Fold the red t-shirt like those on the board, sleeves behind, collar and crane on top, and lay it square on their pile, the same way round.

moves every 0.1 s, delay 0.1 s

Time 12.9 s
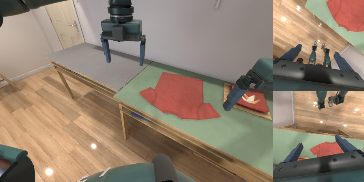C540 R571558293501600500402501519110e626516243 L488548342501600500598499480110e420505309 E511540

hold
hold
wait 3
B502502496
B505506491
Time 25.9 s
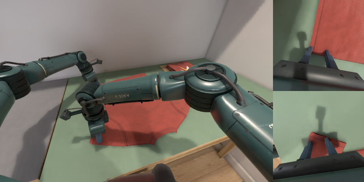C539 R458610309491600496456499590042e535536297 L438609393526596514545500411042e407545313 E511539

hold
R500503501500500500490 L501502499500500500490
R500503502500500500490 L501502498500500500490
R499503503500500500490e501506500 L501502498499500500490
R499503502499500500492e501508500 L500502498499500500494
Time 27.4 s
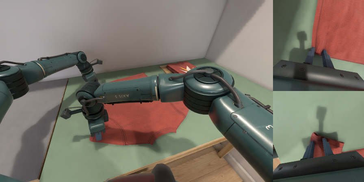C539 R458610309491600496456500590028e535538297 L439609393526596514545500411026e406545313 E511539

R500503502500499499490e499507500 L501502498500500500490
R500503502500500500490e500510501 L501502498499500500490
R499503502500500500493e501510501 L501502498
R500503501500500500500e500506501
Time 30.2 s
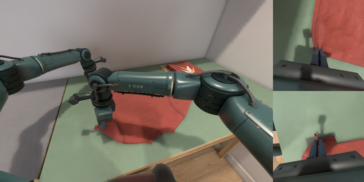C539 R464599314482598492456499590004e547541299 L442604392516597517545509411004e406540313 E511539

R514484507498500505500 L506492503502500506500
R515484507498500505500 L506491504503500506500
R516484508497500505500 L506492504503500506500
R517484509497500505500 L507492504502500506500
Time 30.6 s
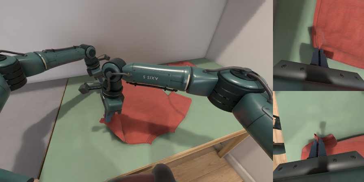C539 R470591318475596489456499590004e556540300 L445600394507597521543516411004e409537314 E511539

R518485509498501505500 L508492504502500506500
R519485509498501505500 L508493504503500507500
R520486510498500505500 L509493504503500507500
R521487510497500506500 L509493505503500506500
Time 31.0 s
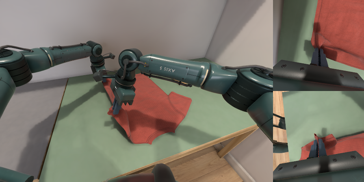C539 R478585322467593486457498590004e566540299 L449597395497597525541523412004e414535316 E511539

R521488510497500506500 L509494505503500506500
R522491511498500505500 L509495505503500507500
R522497511498500505500 L509497505503500507500
R522503511497500506500 L510500505503500507500
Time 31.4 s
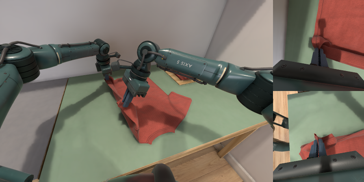C539 R488581326459590482457498590004e575542297 L453594397488595529539531413003e420533318 E511539

R522508510497500506500 L509503505503500506500e517497506
R521510510498500505500 L509505505502499506500
R520510509498500505500 L509504505502500506500
R519511509498500505500 L508505504503500507500
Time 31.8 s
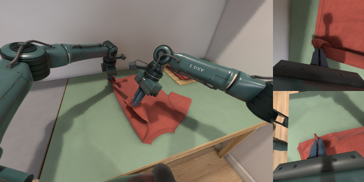C539 R497585331452585479457498590004e582548295 L457596400479593532536537414003e427533320 E511539

R519512509498501505500 L507505504503500507500
R518512508498501505500 L507505504503500506500
R517513508498500505500 L507506504503500506500
R515513507498500505500 L507506504502500506500
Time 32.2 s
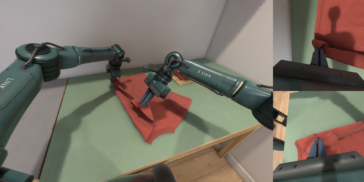C539 R505590335445580477458497590004e587553292 L460598401470589536532544416003e434534321 E511539

R515514507498500505500 L506506503502500505500
R514513507498500504500 L506505503503500505500
R513513506498500504500 L506506503503500505500
R511514505498500504500 L505506503502500505500
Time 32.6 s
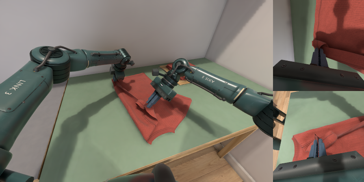C539 R511596338439575474458497591005e588558291 L463601403463585538528550418003e440537322 E511539

R510513505498500504500 L504506503502500505500
R509513504498500503500 L504505502502500505500
R508513503499501503500 L502505501502500504500
R505512502499501503500 L502506501501500503500
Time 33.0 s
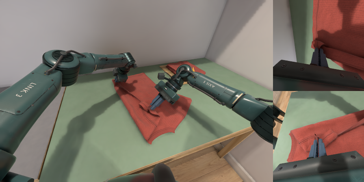C539 R515601340435571472458497591005e589562289 L464603403457581540525554419003e445539322 E511539

R503507501 L501504501501500502500
hold
hold
hold
R485488493499500501500 L492497497499500501500
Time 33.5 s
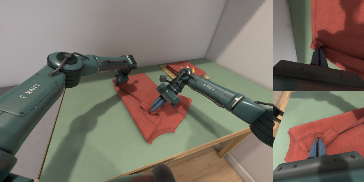C539 R515603340434570472459497591005e589563289 L465604403456580541524555420003e446540322 E511539

R469475485499500502500 L484493493499500502500
R463471482499499502500 L481491491499500502500
R466472484499500502500 L483492492499500503500
R469474485499500503500 L485493493499500503500e487488498
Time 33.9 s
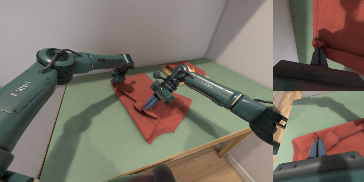C539 R503593334432568471458497591004e587561291 L459601401454579540523554419003e438536322 E511539

R470476486499500503500 L485493493499500502500
R473479487499500503500 L487493494499500502500
R477482489499500502500 L489495495499500502500
R482485491499500502500 L491496496499500503500
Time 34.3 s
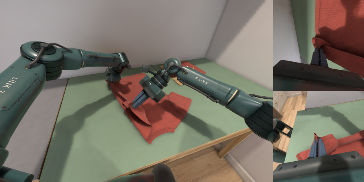C539 R491584328430565470458497591004e584559293 L453598398451578539521554418003e433532321 E511539

R485487493499500503500 L492497496499501503500
R490491495498500503500 L495498498499501503500
R494495497498500503500 L497498499
hold
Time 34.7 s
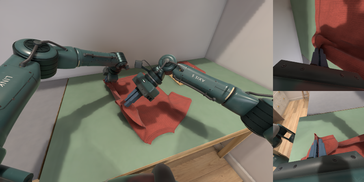C539 R485579325428562469458498591004e582559293 L450597397448577538518553417003e432531321 E511539

hold
R500500500
L500500500500500501500
hold
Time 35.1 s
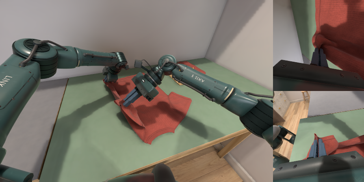C539 R485579325427561468459497591004e582559293 L450597396448577538518553417003e432531321 E511539

hold
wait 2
R504502501 L501500501
R508504503500500501500 L503500502500500501500
R510506504499500502500 L504501502
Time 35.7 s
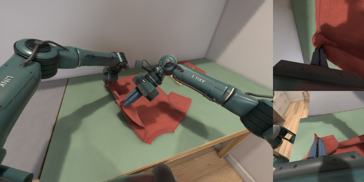C539 R486579325427560468459497591004e583559293 L450597397447576538518553417003e433531321 E511539

R511507505499500502500 L504501502499500502500
R512508505499500502500 L504501502
R514510505499500503500 L505502502499500502500
R515512506498500503500 L506503502500500502500
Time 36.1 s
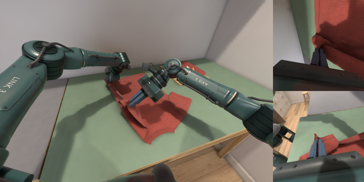C539 R492583327424557467459497591004e585563291 L452598397445575536516552416003e437533321 E511539

R515513507498500503500 L506504503500500502500
R515514506499500503500 L505504503499500502500
R516515506499500502500 L506505503499500502500
R516517506499500502500 L506505503500500502500
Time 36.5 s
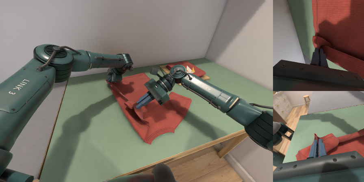C539 R498589330422553466459497591004e587567289 L455599399443574535515552416003e442536322 E511539

R515517506499500503500 L505506503500500503500
R515518506499500503500 L505507502499501503500
R514517506499500502500 L505507502
R513517505498500502500 L505506502500500501500
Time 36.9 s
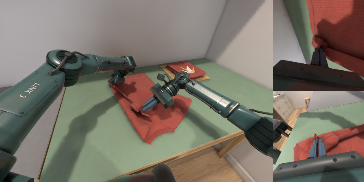C539 R505597333420549465459497591005e587571287 L457602399441573535513552415003e447539322 E511539

R511516505499500502500 L504506502499500502500
R510514504499500502500 L504506502
R508511503 L503505502500500501500
R505507502
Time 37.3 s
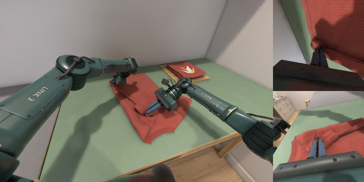C539 R509603335418546465459497591005e586573286 L459605400439572534512551415003e452543322 E511539

R502503501500500500500
R500501500
hold
R501500500500500500510 L501501501500500500510
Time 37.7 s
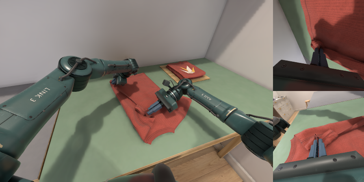C539 R510603335418546465459497591005e586573286 L459605400439572534512551415003e452543322 E511539

R505500502 L504501503
R509500504 L507501504
R510499505 L510501505
R510499505 L510500505
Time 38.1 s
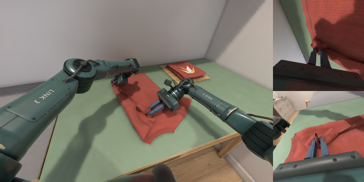C539 R513603337418546465459497591015e586573286 L461605402439572534512551415013e457546321 E511539

R510499505 L510500505
R510499505 L509501505
R510500505 L507500505
R509500505 L504500502e532521487
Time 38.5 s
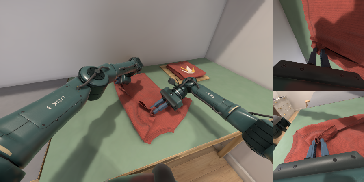C539 R517603339418546465459497591015e586571287 L465604404439572534512551415013e467551318 E511539

R505500503 L502501500e523516490
R502500501 Le508506497
R500500500
hold
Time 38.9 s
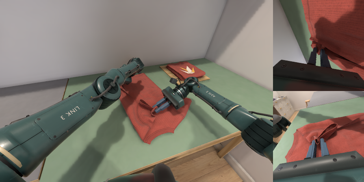C539 R519603340418546465459497591015e586571287 L466605404440572535512551415013e473556315 E511539

hold
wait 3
R504500502 L497499500500500501524e478478511
R509500504 L493498497
R511500506 L489497494
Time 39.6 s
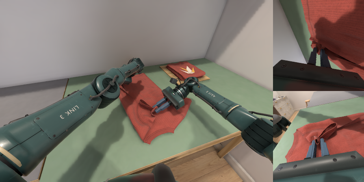C539 R520603340418546465459497591015e586571288 L465604404439571535511552415018e465548319 E511539

R511499506 L492497495500500499500
R512499506 L496499497
R513498506e497497502 L499499498e493499502
R512497506e496493504 L502497498e495501501
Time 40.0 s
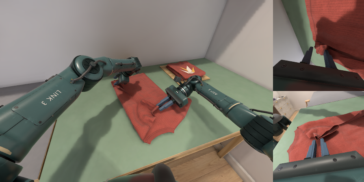C539 R525603343418546465459497591015e584569289 L462603402439571535512552415037e459542321 E511539

R510496505 L504495497e498497501
R509495504501500498500 L506493496500500498500e496493502
R508495504502501495500 L508490496501500496500e490490502
R508492504503501494500 L508487495502500495500e484487502
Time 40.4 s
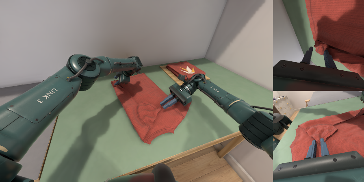C539 R529601345419548465459497591015e585566290 L464601401441573535513551415037e456540321 E511539

R510490503504500493500 L507485493502500494500e480485502
R512488502505500492500 L505484492502499493500e479484501
R512486502505501491500 L504483491502499492500
R513484502505501491500 L501481490502500492500
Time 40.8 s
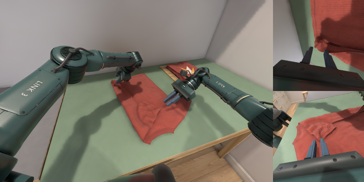C539 R534597346425559470460496591015e590561289 L467595398447577537518553417037e447533322 E511539

R514482501505501491500 L496480490502500493500
R514481499505501491500 L493480489502499492500
R514480498505501492500 L491480489501499492500
R513479498504501493500 L488481490501499493500
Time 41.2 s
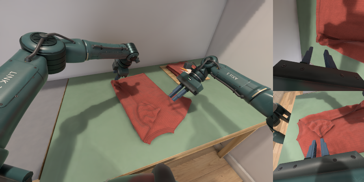C539 R540589347433571476461494592015e597555286 L465586393457581539525553419037e434525320 E511539

R513480497504501493500 L486482491501500494500
R511483497503500494500 L487484492501500495500
R509485497503500495500 L489487493501499496500
R505492498 L493493496
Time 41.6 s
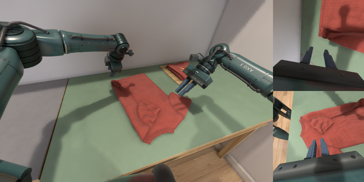C539 R545581345440578481461493592015e601549284 L460578389464584541530552420037e423520317 E511539

L497498499500500499500
hold
hold
L490509504502495494505e490502497
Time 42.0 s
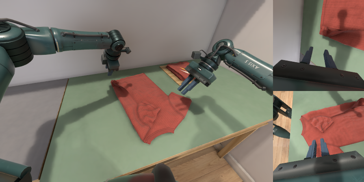C539 R546579345441579482461492592015e602549284 L458577389465584541531552420037e422520316 E511539

L481519508503491487500
R499500500500500499500 L478523509503489484500
L482521508504489484500
L486520507504489484500
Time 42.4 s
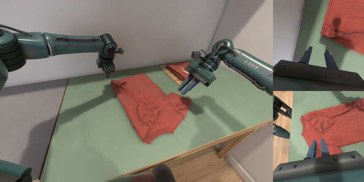C539 R546579345442579482461492592015e602549284 L451585392475588541550547428042e413525314 E511539

L489520506504489484500
L490520506503489484500
L493519505503490485500
L495517505504489485500
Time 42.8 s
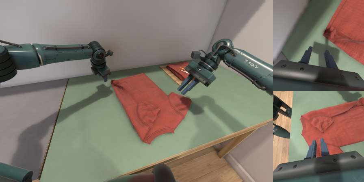C539 R546579345442579482461492592015e602549284 L446593394490590543572536440042e405532312 E511539

L498516505504489484500
L499515504504489484500e489509494
L500514504504489485500
L502511503503490485500
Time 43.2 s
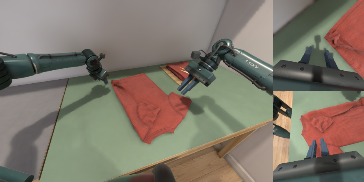C539 R546579345442579482461492592015e602549284 L445600397503588548587521456042e401536309 E511539

L503510503503490485500
L504508503503491486500
L504506503503493489500
L504504502502496494500
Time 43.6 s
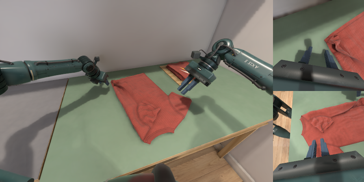C539 R546579345442579482461492592015e602549284 L446604398514583553595503470042e398541307 E511539

L505503503
L509502505
L514501507
L516500508
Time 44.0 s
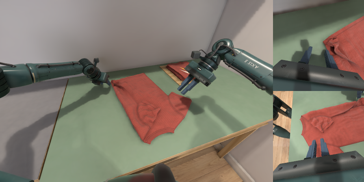C539 R546579345442579482461492592015e602549284 L449606400516582554596500472042e401541309 E511539

L516500508
L515500508
L515501508
L515501508e516498509
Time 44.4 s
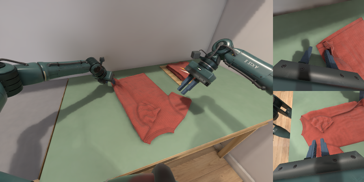C539 R546579345442579482461492592015e602549284 L456606403516582554596500472042e407542313 E511539

L516500508
L516500509
L516501508
L515501508
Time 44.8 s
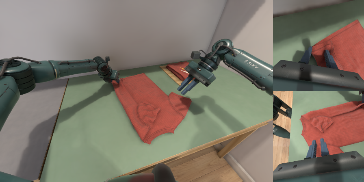C539 R546579345442579482461492592015e602549284 L463606407516582554596500472042e414543317 E511539

L515500508
L516500508
L516500509
L516500509500500500497
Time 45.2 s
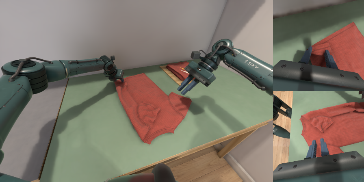C539 R546579345442579482461492592015e602549284 L470606411516582554596500472042e422544319 E511539

L515500508500500500490
L512499506500500500490
L510496504500500500509
L512490502
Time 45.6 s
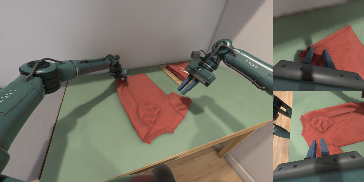C539 R546579345442579482461492592015e602549284 L476606414516583554596500472032e429545321 E511539

L515484500
L518477497
L520471494
L523464492e508476500
